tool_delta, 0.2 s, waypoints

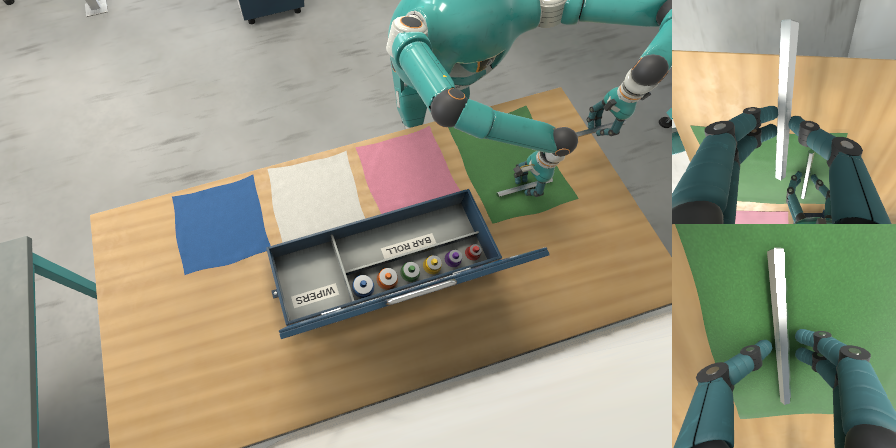R 555 1162 614, -1 100 0, -28 0 96, 26, tips 0 -22 146, 12 21 147, -12 20 146. L 752 1060 749, 1 100 0, 28 -1 -96, 10, tips 0 13 145, 12 -14 146, -12 -14 146. Base. Camera 1180, -2 92 39, 100 2 0

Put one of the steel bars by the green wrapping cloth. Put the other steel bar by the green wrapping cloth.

R500500500499500500499t500500500i500500500m500500500 L500499499500500499490t500482492i500515493m500513495 B500500500
